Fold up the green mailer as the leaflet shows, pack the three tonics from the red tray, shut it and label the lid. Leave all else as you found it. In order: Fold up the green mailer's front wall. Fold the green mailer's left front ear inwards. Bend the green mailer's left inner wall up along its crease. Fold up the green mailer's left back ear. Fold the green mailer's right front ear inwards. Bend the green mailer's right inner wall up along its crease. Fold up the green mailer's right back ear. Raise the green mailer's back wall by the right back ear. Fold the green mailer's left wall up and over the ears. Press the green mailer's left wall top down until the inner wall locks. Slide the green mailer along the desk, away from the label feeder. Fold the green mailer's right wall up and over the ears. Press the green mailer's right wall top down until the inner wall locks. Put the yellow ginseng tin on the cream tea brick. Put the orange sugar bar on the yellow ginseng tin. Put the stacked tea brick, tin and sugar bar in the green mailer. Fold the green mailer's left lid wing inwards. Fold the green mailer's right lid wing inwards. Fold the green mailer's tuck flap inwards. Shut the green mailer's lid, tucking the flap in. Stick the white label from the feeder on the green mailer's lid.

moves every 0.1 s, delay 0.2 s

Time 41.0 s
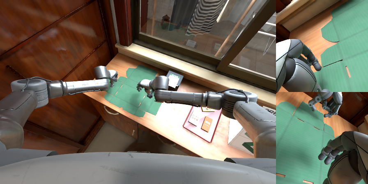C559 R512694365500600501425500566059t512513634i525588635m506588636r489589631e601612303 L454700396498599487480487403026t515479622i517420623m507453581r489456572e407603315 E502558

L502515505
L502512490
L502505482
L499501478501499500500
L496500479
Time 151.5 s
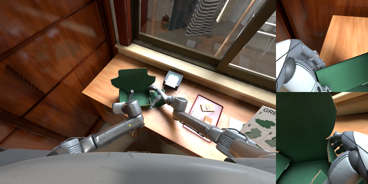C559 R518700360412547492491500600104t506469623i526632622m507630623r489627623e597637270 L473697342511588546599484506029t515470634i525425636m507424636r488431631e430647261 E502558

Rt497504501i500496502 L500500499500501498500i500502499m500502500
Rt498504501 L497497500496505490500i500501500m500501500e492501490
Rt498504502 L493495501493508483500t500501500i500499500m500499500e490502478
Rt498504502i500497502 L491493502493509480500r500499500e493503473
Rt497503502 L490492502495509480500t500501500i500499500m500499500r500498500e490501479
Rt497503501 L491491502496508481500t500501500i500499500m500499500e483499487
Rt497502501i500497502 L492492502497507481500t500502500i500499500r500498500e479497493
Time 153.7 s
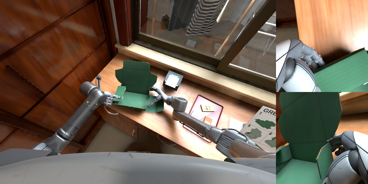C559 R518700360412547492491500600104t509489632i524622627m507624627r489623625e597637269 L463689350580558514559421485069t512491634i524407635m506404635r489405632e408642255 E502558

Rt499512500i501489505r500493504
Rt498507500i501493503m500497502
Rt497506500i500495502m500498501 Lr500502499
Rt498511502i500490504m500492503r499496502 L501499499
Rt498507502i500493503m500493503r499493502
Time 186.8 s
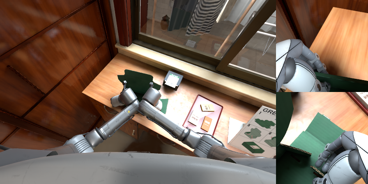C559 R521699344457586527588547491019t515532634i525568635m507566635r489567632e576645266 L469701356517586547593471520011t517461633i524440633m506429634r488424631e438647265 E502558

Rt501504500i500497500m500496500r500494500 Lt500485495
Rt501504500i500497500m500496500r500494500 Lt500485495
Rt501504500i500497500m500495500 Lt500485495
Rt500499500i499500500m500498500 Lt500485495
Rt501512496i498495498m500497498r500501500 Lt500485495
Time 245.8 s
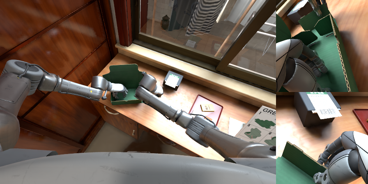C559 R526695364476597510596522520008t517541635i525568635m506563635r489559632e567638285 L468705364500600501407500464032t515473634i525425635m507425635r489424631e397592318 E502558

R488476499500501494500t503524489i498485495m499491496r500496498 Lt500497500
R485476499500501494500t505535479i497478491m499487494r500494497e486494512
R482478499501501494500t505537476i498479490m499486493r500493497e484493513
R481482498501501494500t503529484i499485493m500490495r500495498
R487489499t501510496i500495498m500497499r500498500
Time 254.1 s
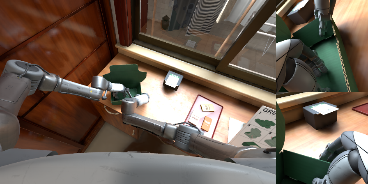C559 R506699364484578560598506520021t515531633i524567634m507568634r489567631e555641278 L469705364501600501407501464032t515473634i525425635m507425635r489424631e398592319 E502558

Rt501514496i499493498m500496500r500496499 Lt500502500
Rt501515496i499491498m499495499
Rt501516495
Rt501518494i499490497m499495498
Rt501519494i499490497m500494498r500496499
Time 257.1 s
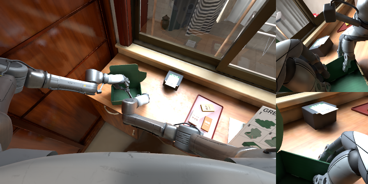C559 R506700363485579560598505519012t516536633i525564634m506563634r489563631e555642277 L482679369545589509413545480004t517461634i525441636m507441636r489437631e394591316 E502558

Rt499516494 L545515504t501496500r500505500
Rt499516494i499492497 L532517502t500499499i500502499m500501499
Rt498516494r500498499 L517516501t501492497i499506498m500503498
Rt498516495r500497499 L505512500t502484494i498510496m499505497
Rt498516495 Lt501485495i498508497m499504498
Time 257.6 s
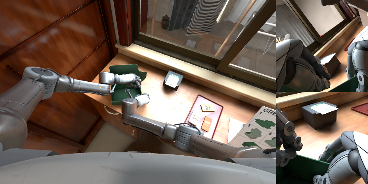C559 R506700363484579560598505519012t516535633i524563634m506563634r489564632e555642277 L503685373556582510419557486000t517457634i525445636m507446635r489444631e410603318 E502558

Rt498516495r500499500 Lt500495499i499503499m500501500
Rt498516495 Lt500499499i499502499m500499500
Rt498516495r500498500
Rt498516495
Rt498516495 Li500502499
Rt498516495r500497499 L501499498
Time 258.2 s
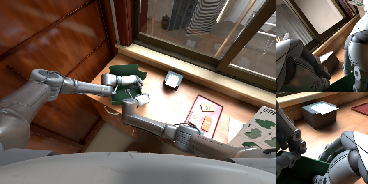C559 R506700363484579560598505519012t516535633i525563634m506563634r489563632e555642277 L503687373556582510419557486000t518456633i525445635m506446635r489444631e411604318 E502558

Rt498516495 L501498497
Rt498516495 Lm500501500
Rt498516495 L501499499
Rt497516495
Rt497516494 L501500499t500498500
Rt497516494m500496498 L500500498502500501500t500501500i499499500m500497500r500498500
Rt497516495 L500501497504501501500t499504500i499495500m501493500r500494500
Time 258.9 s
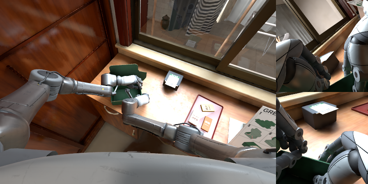C559 R506700363484579560598505519012t516535633i525563634m506563634r489563632e555642277 L503687372556582510419557486000t518456633i525445635m506446635r489444631e410604318 E502558

Rt497516495 L499501497505501500500t499506501i500493500m500491501r500492500
Rt497516495 L499501497505501500500t499505501i500494500
Rt497516495 L499502497505500501500
Rt497516495 L500503497504500501500m500499500
Rt497516495 L500505498
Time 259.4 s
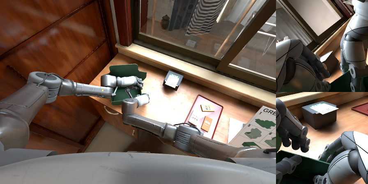C559 R506700363484579560598505519012t516535633i525563634m506563634r489562632e555642277 L503688371555582516418557491008t517461634i525438635m506437636r489436631e409605315 E502558

Rt497516495 L500507499501501500500
Rt497516495 L500507499
Rt497516495 L500505499
Rt496516495 L499504499
Rt496516495 L498505499
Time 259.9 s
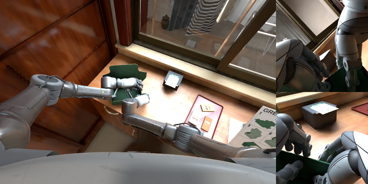C559 R506700363484579560598505519012t516535633i525563634m506563634r489562632e555642277 L503691371555582517418557493008t517462634i525437635m506437635r489436631e410608315 E502558

Rt496516495 L498505499
Rt496516495i498492498m500495499 L498506499
Rt496516495 L498507499
Rt496516495i498491498 L497507499i499504499
Rt496517494i499491497m500495498 L497508499i499506499m500504499
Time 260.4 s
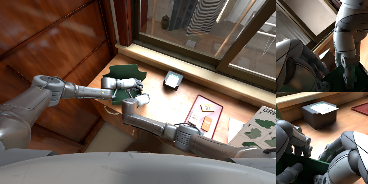C559 R506701363484579560598505519011t516536633i524563634m507563634r489562632e555642277 L502692372556581518418557494012t517462634i525433636m506434636r489436631e411609315 E502558

Rt496517494 L497508499i499507498
Rt496517494 L497509498i499509498m500506499
Rt496516494 L497510498i499510497m500507498
Rt495516494 Li499511497m500508498
Rt495516495 Li499512496m500509497
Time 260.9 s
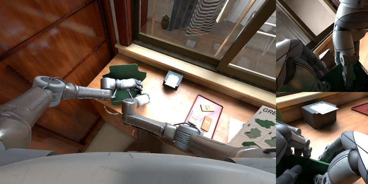C559 R506701363484579560598505519009t516537633i524562634m507562633r489561631e555642277 L501692372556581518419558494013t516462635i525432637m506432636r489436631e411609315 E502558

Rt495516495 Li499513496m500510497
Rt495515495 Li498514496m500511497
Rt495515494 L496509498i498514496
Rt495516494i499491497m499495499 Li497515496m499511497
Rt495515494 Li498515495
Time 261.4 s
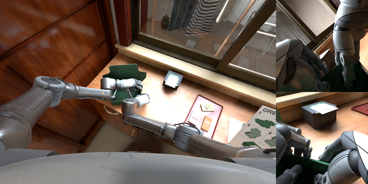C559 R506701363484579560598505519007t517538633i524562634m507562633r489561631e554642277 L501692372557581518419558494012t516462635i526433636m507434636r489436631e411609315 E502558

Rt494515495 Li497516495m499512496
Rt494515494 Li498516494
Rt494516494m500495498r500498499
Rt495521492i498489496m500494497r500497499
Rt497530487i497485494m500491496r500496498 Li497515495
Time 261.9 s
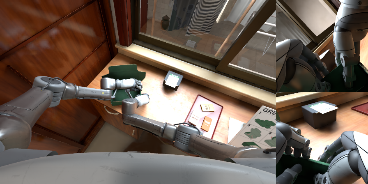C559 R506701363484579560598505519006t517538633i525560634m506561634r489561631e554642277 L501692372557580518419558494009t516462635i525436636m507437635r489436631e411609315 E502558

R500501500t497531486i497484493 Li497515495
Rt497531486i498484493m499491496
R500502500t497531486i499484493
Rt497531486m499491496 L496510499i498515494
R500502500t497531485
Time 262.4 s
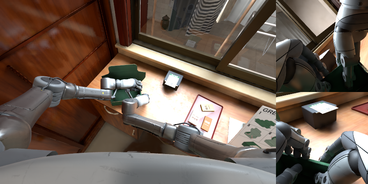C559 R506701364484579560598505519004t517540633i524559634m506559633r489559630e554642278 L501692372557581518419558494009t516462635i525436636m507438635r489436631e411609315 E502558

R500503500t497531485
Rt496531485
Rt496531486 Lm500507498
R500504501t496531486i497483493
Rt496531486
Rt496531485r500498500
Rt496531485m499491496 Lm499506498
Rt496531485
Rt496531485i495484492r500497499 Li498515495
Rt496531485 L495512499
Rt496531485 L495514499
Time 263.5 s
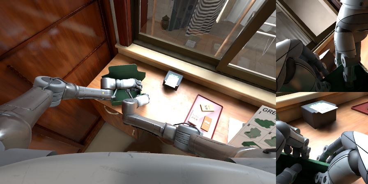C559 R506701364484578560598505519003t517540633i526559634m506559633r489559631e554642278 L501692372557581518419558494008t516462635i525437635m506438635r489436631e411609315 E502558

Rt495531485 L495515499m500506498
Rt495531485 L495516499i498516494m500506498
Rt495531485 L494517499i498517494
Rt495531485 L494518499
Rt495531485 L494518498i498518493m500507498
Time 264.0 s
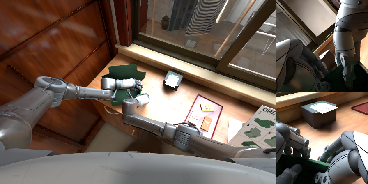C559 R506701364484578560598505519003t517540633i525559634m506559633r489559631e554642278 L501693373557580518419559494010t516462635i525435636m506436635r489436631e412610315 E502558

Rt495531485i497483492 Li497520492
Rt495531485
Rt494531485 Li496521492m500509498
Rt494529487i494485493 Li496522492
R500504501t493525489i494488494m500494497r500499500 Lm500510499r500501500
R500505501t492522491i495489495 Li495523491
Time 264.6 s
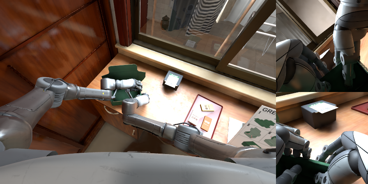C559 R506702364484578560598505519003t517539633i528558634m506559633r489559631e554642278 L501693373557580518420559494011t516462635i526434636m507435635r489436631e412610315 E502558

R500506500t492519492i499490496m500495498
R500507500t492518493i499491497m500496498 Li496524490m499511498
R500508500t493517494i499492497m500496499r500499500
Rt493516494 Li497525490m499512497
R500509501t501516495i499494498m499497500r500498499 Li494525489
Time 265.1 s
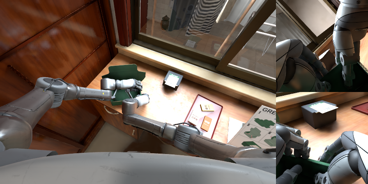C559 R506702364484578560598505519004t517539633i524559634m507559633r489559631e554642279 L501693373557580518420559494011t516462635i526434636m507435636r489436632e413611315 E502558

Rt501516495 Lm499512495r500501499
R500508500t501516495 Li497526489m500513494
Rt502518495r499499500
Rt502517495 Lm500507496r500501500
Rt501517495 Lr500500501
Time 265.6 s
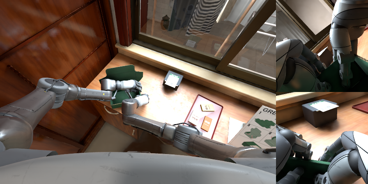C559 R506702364484578560598505520005t516537633i524557633m506559634r489560631e554642277 L501696372556581517419558493008t516463635i522438635m506439636r489437631e414611314 E502558

Rt502521492i499494497m500496498 L494505500t500500499i501520491m500504496r500498500
R502506500t503526489i499491496m500495497r500498499 L496503500500499500500t500503499i502516492m500500496r500495500
R502505500t503527489r500497499 L499501500i502515492m500499496
R501504500t503527489r500497499 L501499499500500499500t499503500i502513493m500498498
Rt503526490i499490496m500494498r500497499 L501496498t500502500i500511494m500497500
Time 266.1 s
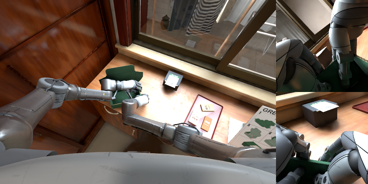C559 R505702363484579560598505520004t517538633i524557633m506559634r489560631e554642277 L501696371555581518418557493010t516465634i523439634m507438633r489434631e413611314 E502558

Rt503526490 L500488498i500509495m500496502e494491504
Rt503526490 L499480497i499506497m500495503e487486505
Rt503526490m499494497 L498474498t501497500i499504498
Rt503526490 L498477498t501496500i499500500
Rt503525490 L501487499i500490504
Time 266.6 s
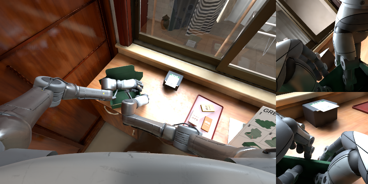C559 R505702363484579560598505520004t517539633i525558634m507559635r489561631e554642277 L502689371556581518419558493013t515469634i525446630m507433635r489432631e409607314 E502558

Rt503525490 L502496500i500488505
Rt503525490 Li500489504
Rt503525490 Lt500498500i500497501m500501500r500502500
Rt503525490 Lt501495500i500503500m500504500r500505500
Rt503525490 Lt501496500i500504500
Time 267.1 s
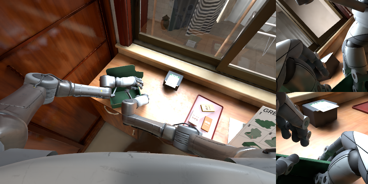C559 R505702363484579560598505520004t517539633i525558634m506559634r489560631e554642277 L502686371556581518419558493017t516466634i525434635m507432635r489432631e407605315 E502558

Rt503525490i497489495 Lt500497499i500501500m500501500r500503500
Rt503525490 Lt501488496i499505498m500502499
Rt503525490 Lt500498500i500501500m500501500
Rt503525490m500493497 Lt500491497i499505498m500503499
Rt503525490r499499500 Lt501486494i499508497m500505498
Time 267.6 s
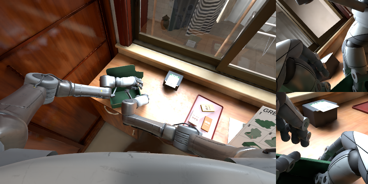C559 R506702363484579560598505519004t517539633i523558634m506559634r489560630e554642277 L502686371556581518419558493004t517457632i524439634m506436635r489437631e407605315 E502558

Rt503525490r499501501 Lt499505502i501498501m500500501
Rt503525490i499487494 Lt499502501i500499501m500499501
Rt503525490 Lt498506502i500498501m500497501
Rt503525490 Lt499505502i500498501m500499501
Rt503525490 Lt499505502
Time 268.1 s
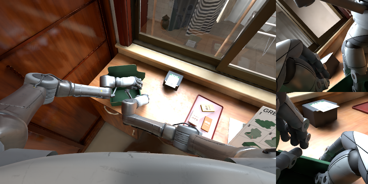C559 R506703363485579560598505519004t517539634i523559634m507559634r489559630e554641277 L502686371556581518419558493002t517457633i524439635m507438635r489437631e407605315 E502558

Rt503525490 Lt499504501
Rt503525490
Rt503525490 L500500499
Rt503525490 L496504498500498501500
Rt503525490 L493509498500497501500
Rt503525490 L494510498500497501500
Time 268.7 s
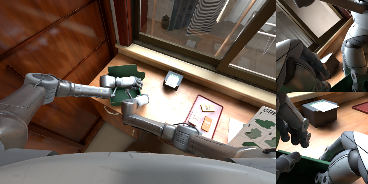C559 R506703363485579560598505519004t517539634i523559634m507559634r489559630e554641277 L501687371556581518419558493009t516462634i525437636m507437636r489437631e406605314 E502558

Rt503525490r500501501 L498509499
Rt503525490 L501508500
Rt503525490 L501508499
Rt503525490r500502501 L501505499
Rt503525490i499486494m499493496
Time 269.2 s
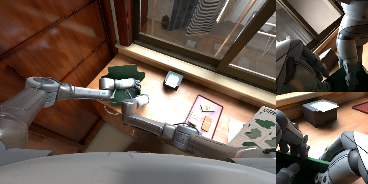C559 R506703363485579560598505519004t517539634i523559634m507559634r489559630e554641277 L500691371555581519418557490009t516462634i525437636m507437636r489437631e407608312 E502558

Rt503525490 Lm500501499
Rt503524490
Rt503524490 L501504499i500502499
Rt503525490 L500506499
Rt503525490 L499508499
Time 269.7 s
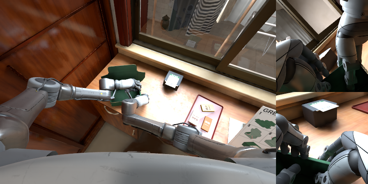C559 R506703363485579560598505519004t517539634i525559634m506559634r489559629e554641277 L500691371555581520419557491010t516462634i525436636m507436635r489437631e408609313 E502558

Rt503525490i497486493r499503502 L499510498m500502500
Rt503525490 L499511498i500504499
Rt503525490 Lm500504499
Rt503525490 Li500506499m500505499
Rt503525490 Li499507499m499507498
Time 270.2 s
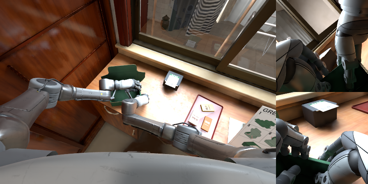C559 R506703364485579560598505519004t517539634i525559634m506559634r489559630e553641278 L499692371556581520419558491013t516462634i525433636m507433636r489437631e409610313 E502558

Rt503525490 Li499508499
Rt503523491i497487494 Li499509498m499508498
Rt503521492i497488495m500494497 Li499510498m500508498
Rt502519493r499504502 Li499511497m500509498
Rt502518494i499489496m500495498 Lm500509497
Rt502517494 Li498511497
Rt502516495i500490496r500505503 Li498511497m500509497
Rt502516494 Li498512497m500509497
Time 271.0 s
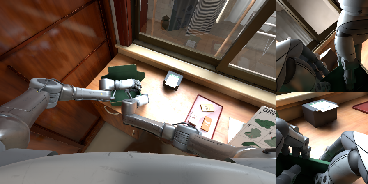C559 R505703364484579560598505519004t517539634i524559634m507559634r489559630e553641278 L500692371556580520419558491011t516462634i525435636m506435636r489437631e409610313 E502558

Rt502516495 Li498512496
Li498512496m500509496
Rt502515495m499496498 L498510498i498512496
L497513498
L496515498i499512496m499509496
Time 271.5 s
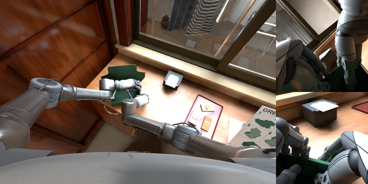C559 R505703364484579560598505519005t517538634i525559634m507559634r489559630e553641278 L500692371556580520419558491010t516462634i525436636m507436636r489437631e409610313 E502558

Rm500496498 L495517498
L495519498
L495519498i498514495
Lm499511496
Li497516495
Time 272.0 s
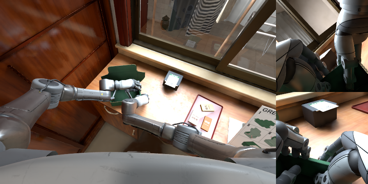C559 R506703364484579560598505519005t517538634i525559634m506559634r489559630e553641278 L500693372557580520420560491012t516462634i526434636m507434636r489437631e410611314 E502558

Li497517495m499512496
Rt503520492i497488494m500495497 Li497517494m499513495
Rt504527488i497484492m500492496r499504502 Li498518494
Rt504529487i497483491
Rt505530487i498482491m499491496 Li498519494m500514495
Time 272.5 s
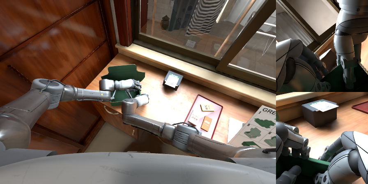C559 R506703365484579560598505519004t517539634i523558634m507559634r489559630e553641279 L500693372558579520420560492011t516462634i525434636m506435635r489437631e410611314 E502558

Rt505530487
Rt505530487i501482492 Li498520493
Rt504530487r500504503 Lm499515495
Rt504530487 Li497520493
Rt504530487
Rt503522492i501486494m500494497r500503502 Li496520492
R500502499t501507498i501496499m500498499r500501500 Li496520492
Rt500499500i500501500m500501500 Lm499514494
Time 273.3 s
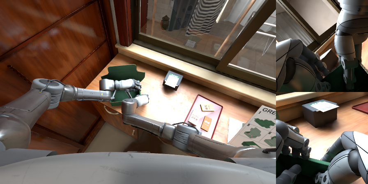C559 R505703365485579560598505519004t517538634i520558634m506559634r489559630e553641279 L500692372558579520420560491010t516462634i526436636m507436636r489437631e410611314 E502558

R500501499 Li496520492m499514494
R500500499i499501500m500501500r500502500
R500499499t500500499i499501500m500501500r500502500
R500498500t500498500i499503500m500504500r500505500
Rt499493499i501509500m500508500r500509501
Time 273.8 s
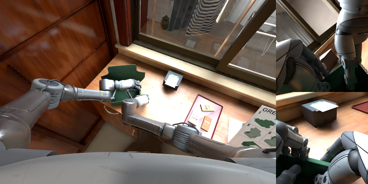C559 R505703364484579560598505519008t516536634i520560634m506561635r489560630e553641278 L500692372558579520420560492009t516462634i524437635m506437635r489437631e410611314 E502558

R500499500t499492500i501510501m500510501r500510501
Rt499494500i503508501
R500500501i502504501r499504501 Lm500515494
R500500501i503501500
Rt500501500 Li498519493
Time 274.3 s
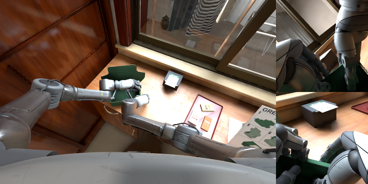C559 R505702364484579560598505519026t515528634i522571635m506571635r489571631e553642278 L500692372558579520420560491009t516462634i525437635m506437635r489437631e410611314 E502558

Ri502501500
L496515497
Rt500501500 L497512497i495518493
L498509497
L497506497
L497503497i497515494m498512494
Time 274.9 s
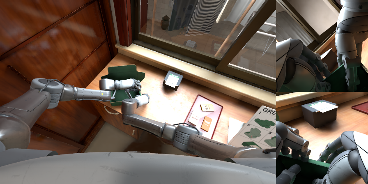C559 R505702363484579560598505519026t515529634i525572635m506571635r488572632e553642277 L500692371557580520420559491006t516462634i525440635m507439635r489437631e409610313 E502558

L497499498i498509496m499507496
L498495499t500499500i499507497m499505497
L499490499i500503499m500502498
Rt501503500 L500485498i501500500m500494502
L500483498i501491503m500490504
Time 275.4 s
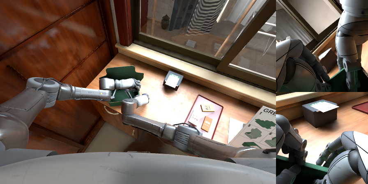C559 R506702363484579559598505519028t515528634i525572635m506571635r488572632e554642276 L500690370555581519418557490000t516463635i523450631m506449630r489437631e406607312 E502558

L500489499i502488504m501490504
L501495499
Li501494502
hold
R500497499i500501500m501502500r500501500 L499498498
